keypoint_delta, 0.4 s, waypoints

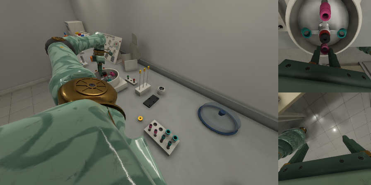R 389 331 -649, 0 100 0, 42 0 -91, 110. L -294 360 615, -17 96 -22, 50 -11 -86, 25. Base. Head 65 43. Camera 527, 0 68 73, 100 0 0

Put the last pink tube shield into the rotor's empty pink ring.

R501500500500500501500500501 L488526490500501505506500495 B500500500 E496499
